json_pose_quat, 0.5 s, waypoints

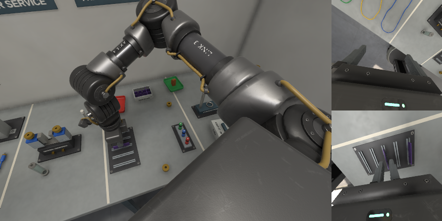R 444 -95 55, 1 0 -100, 92 -39 1, 16. L 471 389 243, 0 0 -100, 0 -100 0, 110. Base. Head -40 50. Camera 109 -48 582, 49 -41 -76, -64 -77 0
{"right": {"position": [0.444, -0.095, 0.055], "rotation": [0.002, 0.834, 0.552, 0.002], "gripper": 0.016}, "left": {"position": [0.471, 0.389, 0.243], "rotation": [0.001, 1.000, 0.000, 0.000], "gripper": 0.110}, "base": [0.000, 0.000, 0.000], "head": [-0.698, 0.871]}

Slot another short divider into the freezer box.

{"right": {"position": [0.443, -0.094, 0.038], "rotation": [0.002, 0.828, 0.561, 0.003]}, "left": {"position": [0.471, 0.388, 0.243]}}
